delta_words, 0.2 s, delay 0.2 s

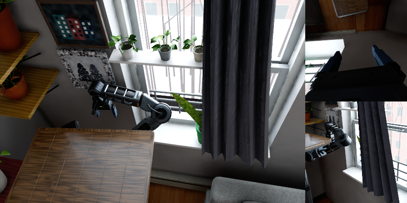R -389 1166 880, 0 100 0, -100 0 10, 94. Camera 2310, -8 77 63, 99 10 0

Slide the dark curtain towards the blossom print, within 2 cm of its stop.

R right 14 away 1 tipaway 5 ccw 1 tipleft 1
